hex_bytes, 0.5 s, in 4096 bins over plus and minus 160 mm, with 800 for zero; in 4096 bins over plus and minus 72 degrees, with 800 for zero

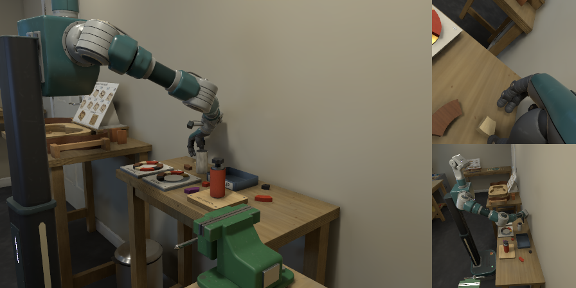R -82 383 1505, 4 100 7, -63 -3 78, 41, tips 15 19 124, 24 75 125, 7 75 126, -10 40 66, -22 39 60. Camera 432, 0 22 98, 100 -1 0

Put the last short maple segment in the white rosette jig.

8047F3887800800800A948018328008007C68008007C67F4800800800800800800
